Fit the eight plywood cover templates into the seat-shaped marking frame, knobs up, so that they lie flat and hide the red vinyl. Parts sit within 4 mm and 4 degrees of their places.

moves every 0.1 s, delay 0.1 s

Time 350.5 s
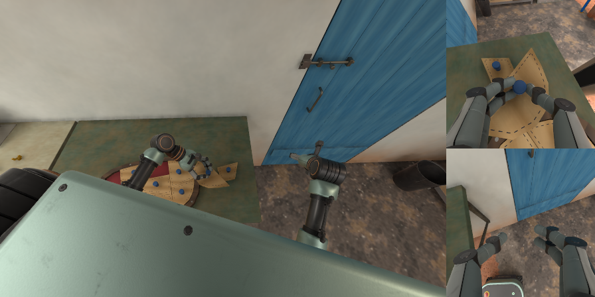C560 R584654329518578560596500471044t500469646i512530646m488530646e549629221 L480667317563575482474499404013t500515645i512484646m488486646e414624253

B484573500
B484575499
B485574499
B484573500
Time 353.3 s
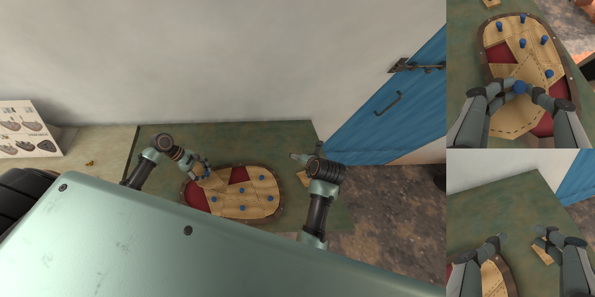C560 R584654329518578560596500471044t500469646i512530646m488530646e549629221 L478665314562575478468499405013t500515645i512484646m488486646e412624253

L480500469500518501500
L481509468499518501500
L485520475499515500500
L490528483499510500500
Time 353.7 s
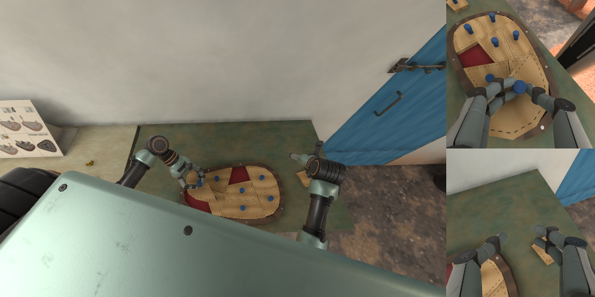C560 R584654329518578560596499471044t500469646i512530646m488530646e549629221 L471666303555576465447499415013t500515645i512484646m488486646e407621250

L495526492500505500500
L498518496
L500508498
hold
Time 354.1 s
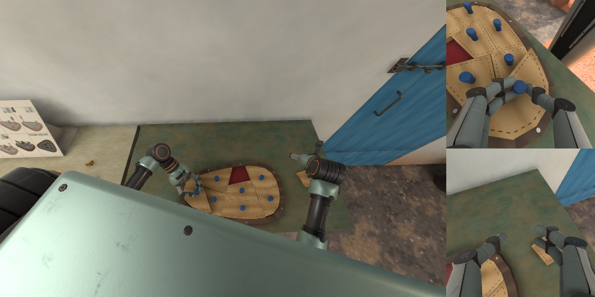C560 R584654330518578560596500471044t500469646i512530646m488530646e549629222 L468676298552575459439498421013t500515645i512484646m488486646e410622248

hold
hold
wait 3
L499501500
L499504501500500501500
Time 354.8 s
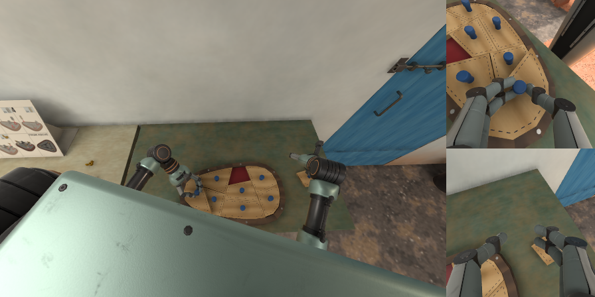C560 R584654330518578560596499471044t500469646i512530646m488530646e549629222 L468676298551575459439498421013t500515645i512484646m488486646e410623248

L499506501
L500506499
L500506499
L500506499
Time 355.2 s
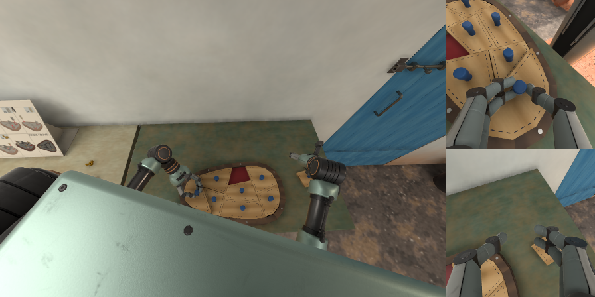C560 R584654329518578560596499471044t500469646i512530646m488530646e549629221 L468679298551576459439498421013t500515645i512484646m488486646e412623248

L500505499
L500504499
L500504499
L500503499
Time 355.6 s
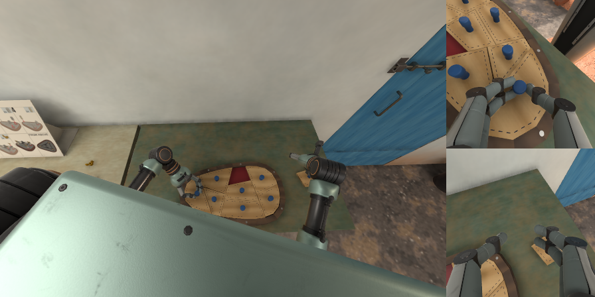C560 R584654330518578560596500471044t500469646i512530646m488530646e549629222 L468681298551576459439498421013t500515645i512484646m488486646e413623248

L500501499
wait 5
L500500499t500492497i500508498m500506498
Lt500499500i500501500m500501500
Lt500501500i500499500m500498500
L500499499t500502500i500497500m500497500
Lt500503500i500496500m500496500
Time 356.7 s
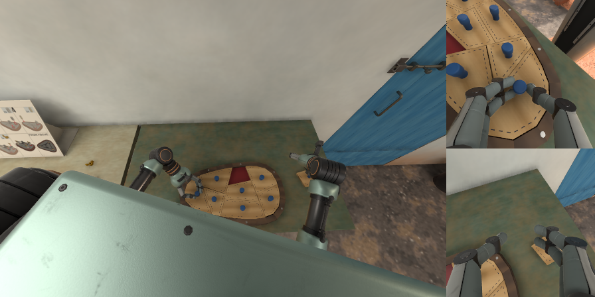C560 R584654330518578560596500471044t500469646i512530646m488530646e549629222 L467683298551576459439498421017t500517646i512482647m488484647e413624248

Lt500508500i500492500m500491500
Lt500514500i500488500m500487500
Lt500511500i500491500
hold
hold
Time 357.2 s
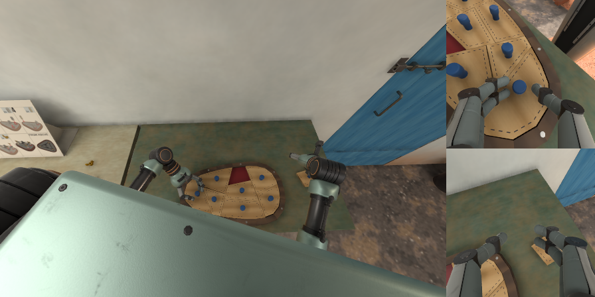C560 R584654330518578560596500471044t500469646i512530646m488530646e549629222 L467682298551576459439498421039t500529646i512472647m488473647e413624248

R504503496500504500500 L500486499
R509506494500508500500 L500473501
R512510491501513500500 L498465510500496500500
R514512490501516500500 L497466520501490500500
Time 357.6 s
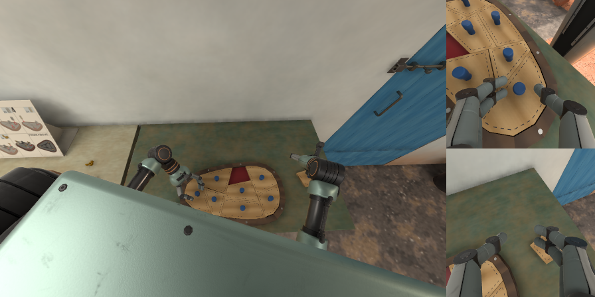C560 R586655329521578559594500466044t500469646i512530646m488530646e549629221 L467677298551576459439498421043t500531646i512470647m488470647e411623248

R515515489500518500500 L498469528501485500500
R517516490500520500500 L500473532501482500500
R516517490501520499500 L503478533501481500500
R517517490501520499500 L504480532501481500500
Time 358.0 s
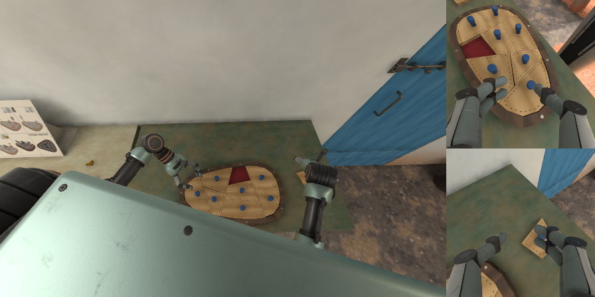C560 R593661325535578552583500444044t500469646i512530646m488530646e548629220 L467665309557577470455499411043t500531646i512470647m488470647e401618255

R516518489500520500500 L505481532501481500500
R515518490500520500500 L504483531501482500500
R512518492500518500500 L504485528501483501500
R509516494501515499500 L504488523501486501500
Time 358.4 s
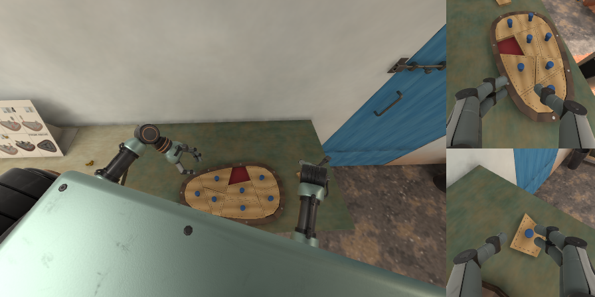C560 R599669321549577541564500423044t500469646i512530646m488530646e547629221 L469657324562577487480499402043t500531646i512470647m488470647e397615260

R506513497501511499500 L503491517501489500500
R503510499500507500500 L503494511501493500500
R501506499500504500500 L501496505500496500500
hold
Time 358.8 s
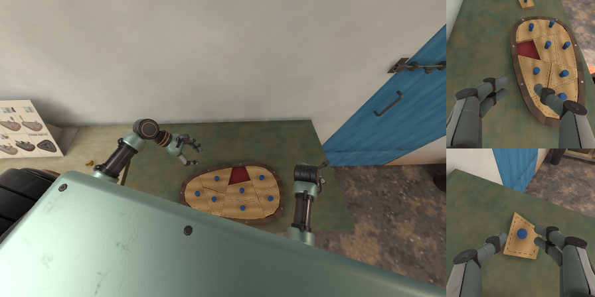C560 R602675319556577532550500413044t500469646i512530646m488530646e546629224 L470654332563577498497500400043t500531646i512470647m488470647e397615263

hold
hold
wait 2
L501500498
hold
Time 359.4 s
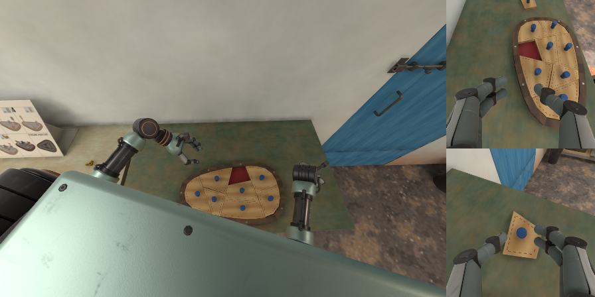C560 R602675319556576532549500413044t500469646i512530646m488530646e546629224 L470654332563577498497500400043t500531646i512470647m488470647e397615263

hold
hold
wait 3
R503507501t500505500i500495500m500495500
R506516502
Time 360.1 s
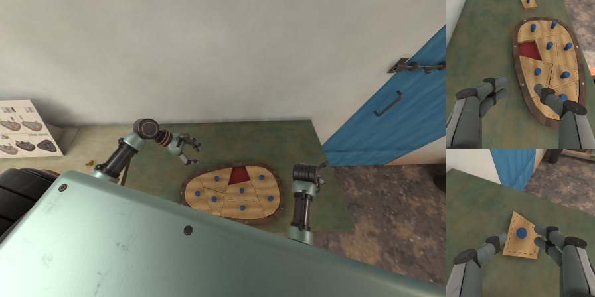C560 R602676319556576532549500413044t500469646i512530646m488530646e546629224 L470654332563577498497500400043t500531646i512470647m488470647e397615262

R507519502499500501500t500505500
R506517502t500505500i500496500m500495500
R505513502t500505500i500496500m500495500
R503509501t500505500i500496500
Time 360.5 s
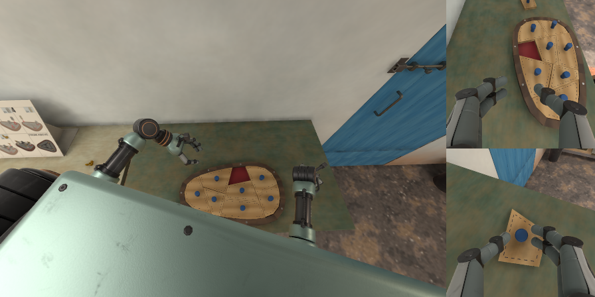C560 R605684320556577531549500413030t500476645i512524646m488523646e550629226 L470654332563577498497500400043t500531646i512470647m488470647e397615262

Rt500505500i500496500m500495500
Rt500505500i500496500m500496500
Rt500505500i500496500m500496500
Rt500505500i500496500m500495500
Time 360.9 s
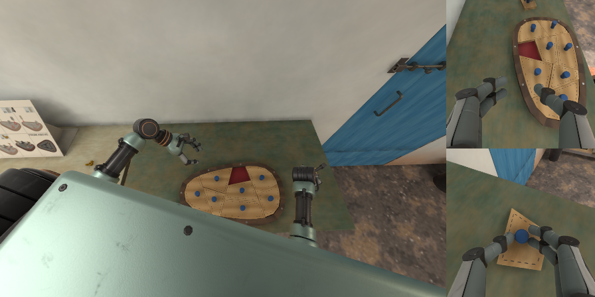C560 R605685321556577531549500413020t500482645i512519646m488518646e551629227 L470654332563577498497500400043t500531646i512470647m488470647e397615262

Rt500505500i500496500
Rt500500499i500496500m500498500
Rt500506498i500496499m500496499
Rt500512495i500492497m500491497
Rt500518492i500488495m500488495
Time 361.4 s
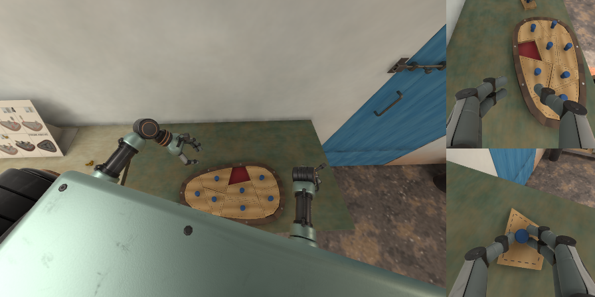C560 R605685321556577531549500413017t500483646i512517647m488517647e551629227 L470654332563577498497500400043t500531646i512470647m488470647e397615262

Rm500488495
Rt500517492i500487495m500487495
Rt500516493
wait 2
R497493499501497500500
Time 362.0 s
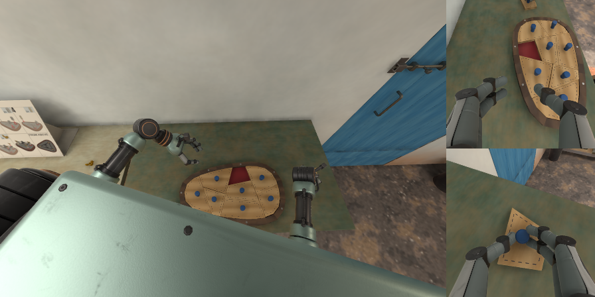C560 R605685321556577531549500413013t500486645i512516646m488516646e551629227 L470654332563577498497500400043t500531646i512470647m488470647e397615262

R493487498501492500500
R489484498500488500500
R486486498500485499500
R484488499500482499500
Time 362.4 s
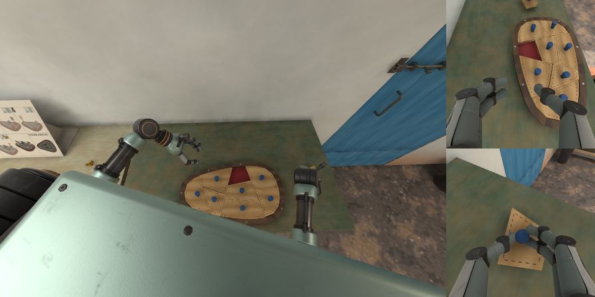C560 R602680321551577538559500420013t500486645i512516646m488516646e550629223 L470654332563577498497500400043t500531646i512470647m488470647e397615262

R483491498500481500500
R484492498500481500500
R484492498500481500500
R483492499500480500500
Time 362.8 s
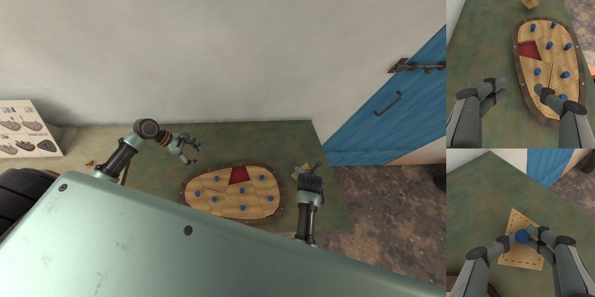C560 R594677321540577550579499438013t500486645i512516646m488516646e548629216 L470654332563577498497500400043t500531646i512470647m488470647e397615262

R483493499500480500500
R483494499500480500500
R483494498500481501500
R483494499501481501500
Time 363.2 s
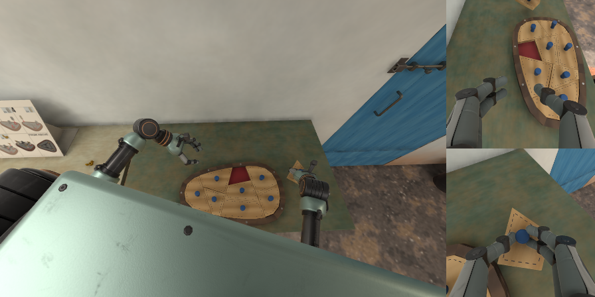C560 R587674321525577559593499463013t500486645i512516646m488515646e549629211 L470654332563577498497500400043t500531646i512470647m488470647e397615262

R484495499500481500500
R484495499500480500500
R483495499500480500500
R483495499500480500500
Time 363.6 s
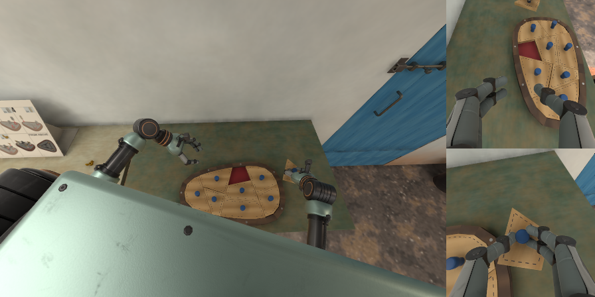C560 R579672321507577564599499490013t500486645i512516646m488515646e552628208 L470654332563577498497500400043t500531646i512470647m488470647e397615263

R483495499500481500500
R483495500500481500500
R483496500500480500500
R484496499500480501500
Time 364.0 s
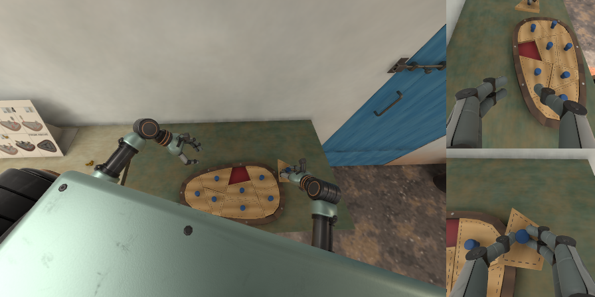C560 R572671321490577563599499517013t500486645i512516646m488515646e555629208 L470654332563577498497500400043t500531646i512470647m488470647e397615263

R484496499500481501500
R484496500500481500500
R483496500500480500500
R482496500500480500500
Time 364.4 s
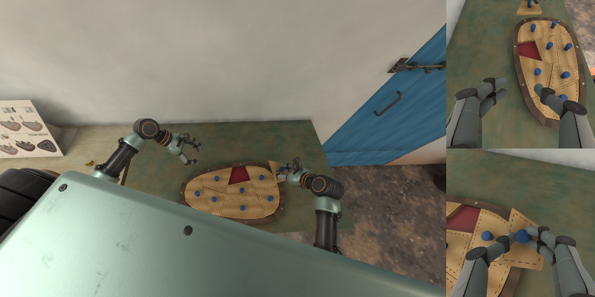C560 R564669321473577558590499544013t500486645i512516646m488515646e558629210 L470654332563577498497500400043t500531646i512470647m488470647e397615263

R482496500500481500500
R483496500500481500500
R483496500500480500500
R483496500500480501500
